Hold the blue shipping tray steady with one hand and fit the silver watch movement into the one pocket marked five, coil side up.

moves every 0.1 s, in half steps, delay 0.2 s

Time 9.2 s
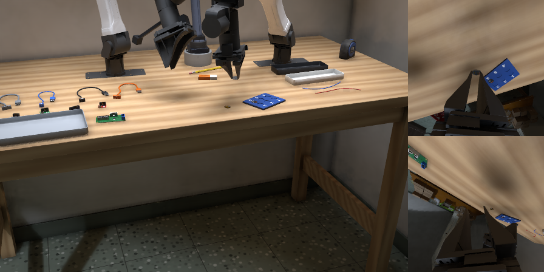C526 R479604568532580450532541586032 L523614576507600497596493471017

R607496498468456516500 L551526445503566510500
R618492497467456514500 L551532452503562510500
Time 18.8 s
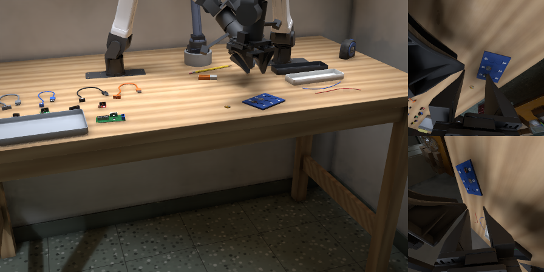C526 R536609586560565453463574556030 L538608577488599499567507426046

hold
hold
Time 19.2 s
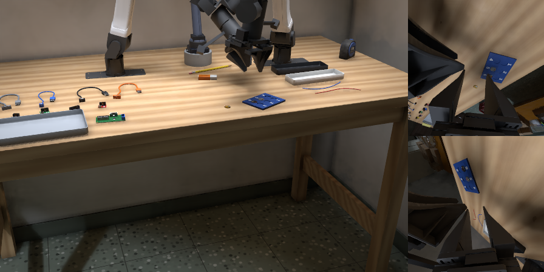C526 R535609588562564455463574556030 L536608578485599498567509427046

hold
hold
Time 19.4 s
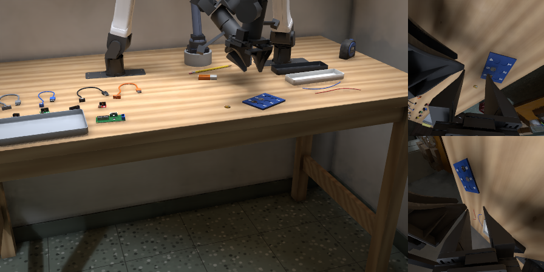C526 R535609588562564455463574556030 L536608578485599498567509427046

hold
hold
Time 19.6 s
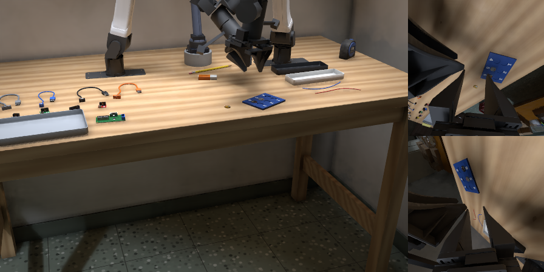C526 R535609588562564455463574556030 L536608578485599498567509427046

hold
hold
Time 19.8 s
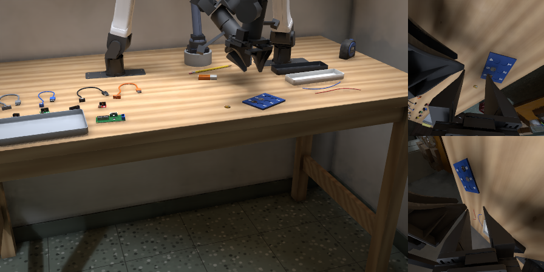C526 R535609588562564455463574556030 L536608578485599498567509427046

hold
hold
hold
hold
hold
hold
hold
hold
hold
hold
hold
hold
hold
hold
hold
hold
L562492531
done
